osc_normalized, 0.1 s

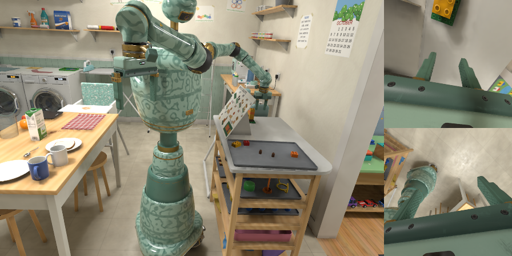R 337 -484 422, 0 0 -100, 0 -100 0, 110. L 257 666 135, -2 2 -100, 73 68 0, 46. Base. Camera 858 -909 610, -56 74 -37, 78 62 5

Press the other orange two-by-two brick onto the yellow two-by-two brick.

[0.000, 0.000, 0.000, 0.000, 0.000, 0.000, -1.00, 0.104, -0.066, -0.036, -0.004, -0.003, 0.031, 0.16, 0.000, 0.000, 0.000]
